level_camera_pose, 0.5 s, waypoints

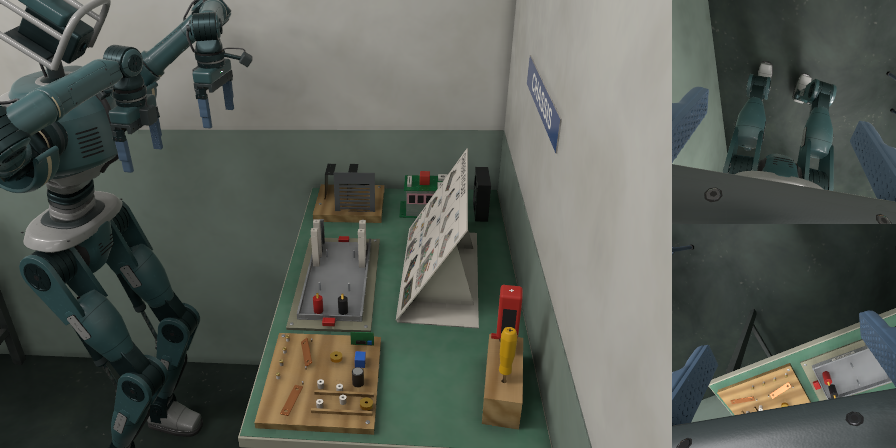R -449 596 1327, 0 100 0, 30 0 95, 110. L -310 582 1520, 0 100 0, -30 0 -95, 110. Base. Camera 995, -2 51 86, 100 4 0
R388649582500600500530500595110 L422645630500600500470500405110 B500500500

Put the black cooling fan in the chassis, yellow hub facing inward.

L423645630500600500470500405110 B579536424
